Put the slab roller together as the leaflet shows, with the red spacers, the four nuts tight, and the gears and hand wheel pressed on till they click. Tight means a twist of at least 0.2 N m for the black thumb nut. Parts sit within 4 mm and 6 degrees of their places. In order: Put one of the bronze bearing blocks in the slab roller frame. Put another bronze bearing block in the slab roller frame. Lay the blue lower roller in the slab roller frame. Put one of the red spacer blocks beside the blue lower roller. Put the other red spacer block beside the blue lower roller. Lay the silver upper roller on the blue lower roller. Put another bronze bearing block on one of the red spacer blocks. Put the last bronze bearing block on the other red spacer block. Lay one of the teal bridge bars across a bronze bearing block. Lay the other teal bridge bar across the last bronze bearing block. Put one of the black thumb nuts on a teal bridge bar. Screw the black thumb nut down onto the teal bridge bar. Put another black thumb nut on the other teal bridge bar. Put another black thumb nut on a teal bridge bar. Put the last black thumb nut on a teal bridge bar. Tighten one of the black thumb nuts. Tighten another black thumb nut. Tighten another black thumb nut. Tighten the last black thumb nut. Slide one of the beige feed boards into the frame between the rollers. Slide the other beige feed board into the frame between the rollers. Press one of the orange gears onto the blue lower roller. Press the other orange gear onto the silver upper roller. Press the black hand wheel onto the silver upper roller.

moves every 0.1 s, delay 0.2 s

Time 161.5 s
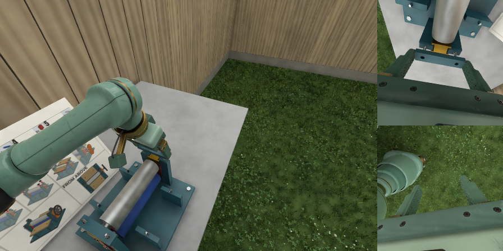C543 R600569300500600500587500549076e639539244 L475599327512595528410498544094e409576283 E494543

L499505499
L499505499
L500505499
L500505499
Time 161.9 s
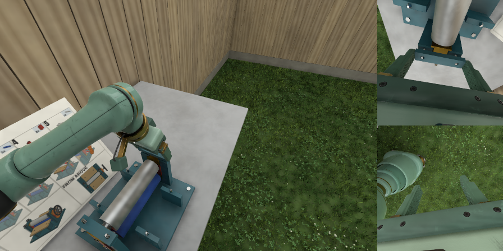C543 R600569300500600500587500549076e639539244 L475602327512595528410499544094e409578282 E494543

L500504499
L499504499
hold
hold
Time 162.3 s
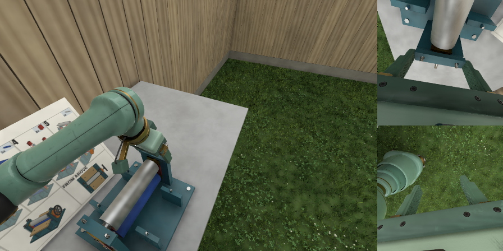C543 R600569300500600500587500549076e639539244 L475604327512595528410499544094e409580281 E494543

L500499499
hold
L500500499500500500516
hold
hold
